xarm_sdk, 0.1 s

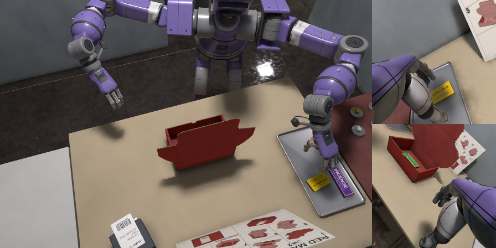R 413 -430 973, 0 0 -100, 69 72 0, 75, tips 15 2 124, 21 91 125, 4 91 125, -13 93 122. L 602 343 936, 0 0 -100, -83 -56 0, 69, tips 15 -5 125, 21 -89 126, 4 -89 125, -12 -90 122. Base. Camera 1065 -63 1889, -51 -6 -86, -9 100 -2
right.set_servo_cartesian([412.7, -429.5, 973.3, 180.0, 0.0, 136.0])
right.set_gripper_position(663)
right.move_thumb(14.8, 1.5, 124.3)
right.move_index(20.8, 91.4, 125.1)
right.move_middle(4.3, 91.4, 125.0)
right.move_ring(-12.7, 92.5, 121.6)
left.set_servo_cartesian([602.2, 343.4, 935.5, 179.9, 0.1, -55.9])
left.set_gripper_position(615)
left.move_thumb(15.0, -4.7, 124.7)
left.move_index(20.8, -88.9, 125.7)
left.move_middle(3.8, -89.4, 125.4)
left.move_ring(-12.4, -90.3, 122.0)
base.move(0.0, 0.0, 0.0)

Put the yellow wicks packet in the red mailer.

right.set_servo_cartesian([412.7, -429.6, 973.1, 180.0, -0.1, 136.0])
right.move_thumb(15.1, 1.9, 123.9)
right.move_index(20.8, 91.3, 125.1)
right.move_middle(4.3, 90.8, 124.8)
right.move_ring(-12.6, 91.8, 121.5)
left.set_servo_cartesian([635.3, 387.4, 918.6, 179.9, 0.1, -54.4])
left.set_gripper_position(617)
left.move_thumb(15.2, -4.4, 124.7)
left.move_index(20.9, -88.2, 125.7)
left.move_middle(3.8, -88.7, 125.5)
left.move_ring(-12.5, -89.7, 122.0)
